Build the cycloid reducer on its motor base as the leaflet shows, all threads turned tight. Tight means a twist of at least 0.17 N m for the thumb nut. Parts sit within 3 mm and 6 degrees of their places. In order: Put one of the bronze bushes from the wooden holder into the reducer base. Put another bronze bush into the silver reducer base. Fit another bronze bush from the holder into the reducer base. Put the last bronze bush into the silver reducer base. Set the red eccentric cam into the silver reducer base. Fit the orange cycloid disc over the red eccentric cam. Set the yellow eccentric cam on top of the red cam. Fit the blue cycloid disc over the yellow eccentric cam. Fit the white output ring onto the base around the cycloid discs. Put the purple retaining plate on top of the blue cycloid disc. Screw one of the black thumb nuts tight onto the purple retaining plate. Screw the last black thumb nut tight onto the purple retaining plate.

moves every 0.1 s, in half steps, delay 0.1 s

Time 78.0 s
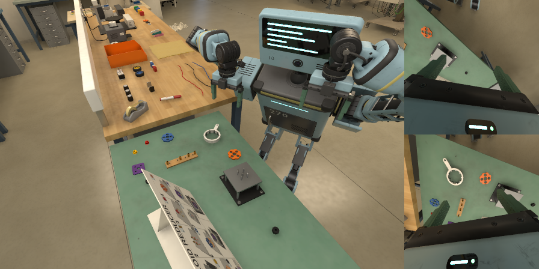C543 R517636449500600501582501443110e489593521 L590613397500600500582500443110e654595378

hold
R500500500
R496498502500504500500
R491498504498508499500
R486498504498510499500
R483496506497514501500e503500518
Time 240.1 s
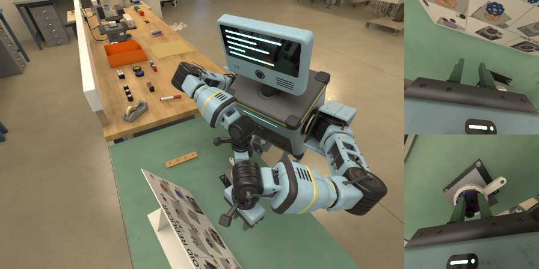C543 R524677390500600499489501599028e477603448 L520664329500600500442500581035e593629333

R500500500502382501500e484532491
R500500500500382500500
R501500498500382500500
R500500500500382500500
R500500500499380502500e491524495
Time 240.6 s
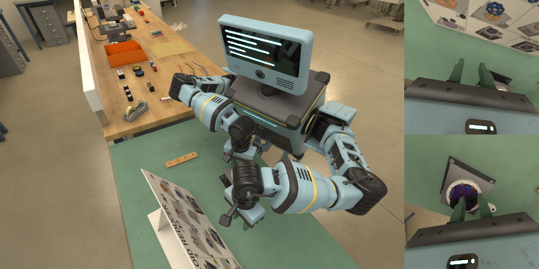C543 R524677390500600500406500535028e472612446 L520663329500600500442500581035e593629333

R500500500499380502500
R500500500500382500500
R500500500502382501500
R498500499502382501500e493522496
R500500500500382500500
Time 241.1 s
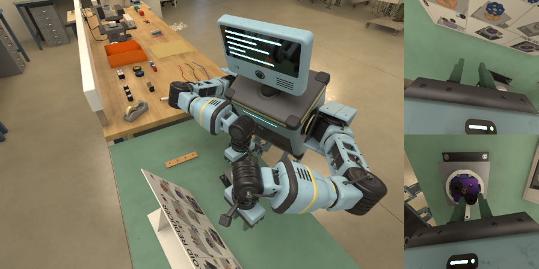C543 R524677390500600500427500432028e470620445 L520663329500600500442500581035e593629333

R500500500500382500500
R500502500500382500500
R500500500500380500500e498516496
R500500500499380502500
R500500500499382502500
